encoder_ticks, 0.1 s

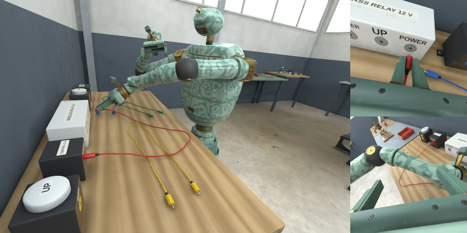R joints 64 38 -18 144 -130 96 8, 395 -78 320, 44 81 -39, 81 -54 -22, 110. L joints 100 -6 -116 68 -160 62 79, 673 -93 62, 81 -16 -56, -19 -98 0, 14. Torso joints 279. Base. Camera 821 693 369, -56 -72 -40, -81 58 10
2779,2477,1843,3681,574,3135,2138,110,3191,1981,730,2817,227,2750,2948,14,279,0,0,2048

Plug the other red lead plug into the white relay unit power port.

2779,2476,1842,3681,573,3135,2138,110,3192,1961,708,2772,259,2711,2955,0,279,0,0,2048
